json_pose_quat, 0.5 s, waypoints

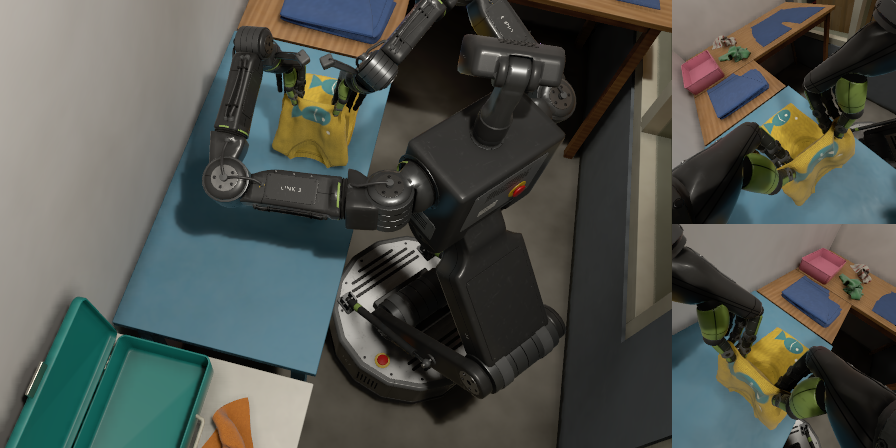R 351 112 978, -2 36 -93, 79 -56 -24, 2, tips 15 35 126, 21 52 126, 5 52 126, -12 48 122, -28 49 109. L 425 175 978, -33 7 -94, -43 88 22, 1, tips 17 -37 125, 21 -54 127, 5 -53 126, -13 -48 122, -28 -49 109. Base. Camera -374 745 2234, 34 -32 -89, -58 -81 7
{"right": {"position": [0.351, 0.112, 0.978], "rotation": [0.169, -0.881, -0.436, -0.071], "gripper": 0.002, "thumb": [0.015, 0.035, 0.126], "index": [0.021, 0.052, 0.126], "middle": [0.005, 0.052, 0.126], "ring": [-0.012, 0.048, 0.122], "little": [-0.028, 0.049, 0.109]}, "left": {"position": [0.425, 0.175, 0.978], "rotation": [0.156, 0.238, -0.956, -0.074], "gripper": 0.001, "thumb": [0.017, -0.037, 0.125], "index": [0.021, -0.054, 0.127], "middle": [0.005, -0.053, 0.126], "ring": [-0.013, -0.048, 0.122], "little": [-0.028, -0.049, 0.109]}, "base": [0.000, 0.000, 0.000]}

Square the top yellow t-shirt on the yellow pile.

{"right": {"position": [0.439, 0.008, 0.918], "rotation": [0.253, -0.870, -0.419, -0.050], "gripper": 0.000, "thumb": [0.020, 0.074, 0.107], "index": [0.019, 0.029, 0.116], "middle": [0.005, 0.041, 0.120], "ring": [-0.012, 0.047, 0.122]}, "left": {"position": [0.512, 0.074, 0.919], "rotation": [0.198, 0.247, -0.936, -0.154], "gripper": 0.000, "thumb": [0.020, -0.073, 0.107], "index": [0.019, -0.032, 0.116], "middle": [0.005, -0.042, 0.121], "ring": [-0.012, -0.047, 0.122]}}
